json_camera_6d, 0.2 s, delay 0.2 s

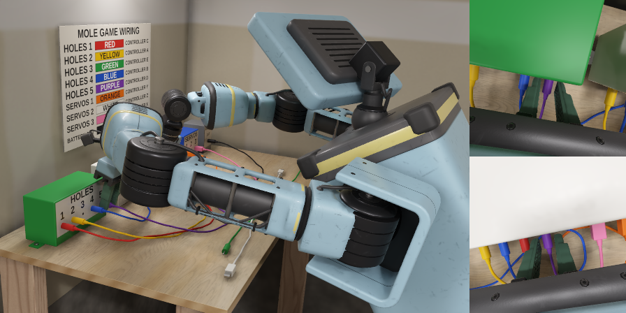R -221 54 1331, -34 89 30, 33 -18 93, 21. L -292 105 1153, -33 86 38, 35 -26 90, 22. Base. Camera 506, 6 -95 -30
{"right": {"position": [-0.221, 0.054, 1.331], "rotation": [-0.877, -0.417, 0.237, 0.335, -0.179, 0.925], "gripper": 0.021}, "left": {"position": [-0.292, 0.105, 1.153], "rotation": [-0.874, -0.434, 0.220, 0.354, -0.256, 0.899], "gripper": 0.022}, "base": [0.000, 0.000, 0.000]}

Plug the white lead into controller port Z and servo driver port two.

{"right": {"position": [-0.220, 0.054, 1.331], "rotation": [-0.878, -0.414, 0.239, 0.336, -0.179, 0.925], "gripper": 0.022}, "left": {"position": [-0.291, 0.105, 1.153], "rotation": [-0.876, -0.430, 0.220, 0.352, -0.257, 0.900], "gripper": 0.022}, "base": [0.000, 0.000, 0.000]}
